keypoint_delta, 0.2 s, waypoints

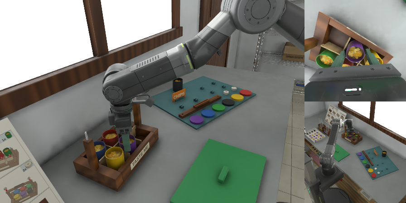R -109 447 554, 0 100 0, 12 0 -99, 65. Base. Camera 526, -3 48 88, 100 5 0

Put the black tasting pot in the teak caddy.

R500474500 B500500500
